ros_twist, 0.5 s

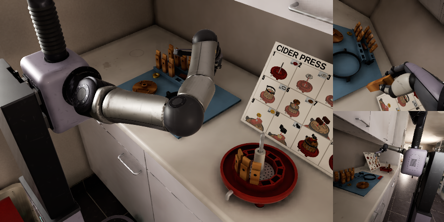R 463 -187 215, 1 4 -100, 89 45 2, 10, tips 13 28 104, 20 51 105, 5 50 105, -8 36 47. Base. Camera -236 -894 868, 46 63 -63, 78 -63 -7

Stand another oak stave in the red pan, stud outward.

twist: {linear: {x: -0.065, y: -0.218, z: 0.078}, angular: {x: 0.03, y: 0.01, z: 0.41}}
gripper: {position: 0.000}
thumb: {thumb_x: 0.000, thumb_y: 0.000, thumb_z: 0.000}
index: {index_x: 0.000, index_y: 0.000, index_z: 0.000}
middle: {middle_x: 0.000, middle_y: 0.000, middle_z: 0.000}
ring: {ring_x: 0.000, ring_y: 0.000, ring_z: 0.000}
cmd_vel: {linear: {x: 0.000, y: 0.000}, angular: {z: 0.000}}
